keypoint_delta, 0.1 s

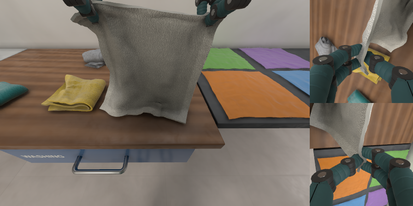R 91 21 227, 0 89 45, -18 -44 88, 0, tips 0 -6 146, 12 5 147, -12 5 147. L -103 16 232, -1 88 47, 17 46 -87, 0, tips 0 9 147, 12 -5 147, -12 -5 148. Base. Head 0 45. Camera 1035, 0 71 71, 100 0 0

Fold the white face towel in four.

R504513529500502496500502496t500519490i500485493m500485492 L504514528500500498500500498t500481490i500514493m500515493 B500500500
